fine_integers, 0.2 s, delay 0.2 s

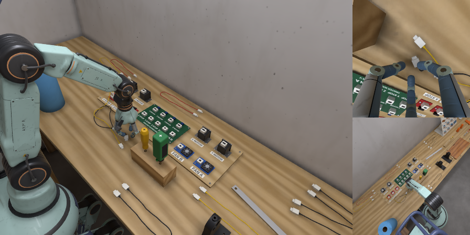R 350 -36 898, 0 0 -100, -3 100 0, 30, tips 0 -23 146, 20 11 146, -20 12 146. Base. Camera -56 -659 1679, 55 47 -69, 68 -73 4
35024,-3585,89755,422,-31407,-1,3043,0,-2288,14637,2042,1128,14632,-2041,1152,14641,0,0,0

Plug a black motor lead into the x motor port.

35073,-3441,91447,-305,-31019,512,2952,0,-2279,14652,1965,1084,14647,-1941,1152,14641,-6,0,0
